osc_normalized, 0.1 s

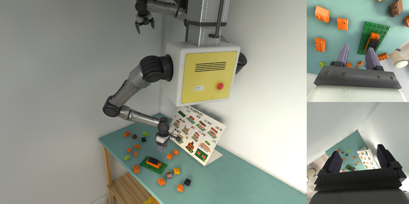R 548 118 806, 45 -27 -85, -2 -95 30, 94. L 122 123 117, 0 0 -100, -66 76 0, 46. Base. Camera -818 513 947, 85 -29 -44, -31 -95 2

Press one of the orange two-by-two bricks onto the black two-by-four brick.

[0.000, 0.000, 0.000, 0.000, 0.000, 0.000, -1.00, 0.025, -0.086, -0.100, -0.004, -0.001, -0.001, 0.02, 0.000, 0.000, 0.000]
